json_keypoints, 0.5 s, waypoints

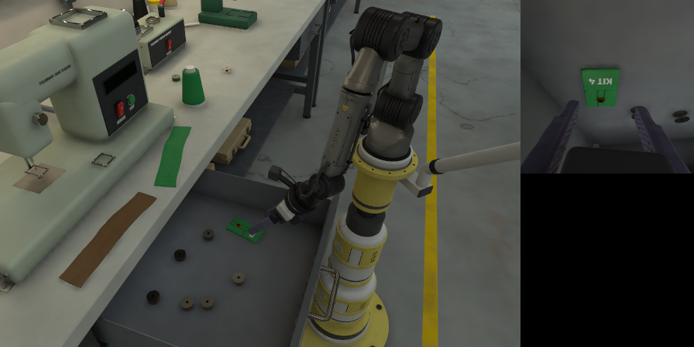R 369 13 68, 36 -48 -80, 86 50 9, 59. Camera 658 571 771, -34 -67 -65, -90 43 2
{"arm": {"points": [326.0, 70.5, 164.3, 335.2, -6.7, 64.9, 403.0, 32.7, 71.6]}}

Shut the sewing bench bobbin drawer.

{"arm": {"points": [306.6, 160.1, 231.9, 335.5, 104.6, 126.5, 380.4, 117.3, 143.9]}}
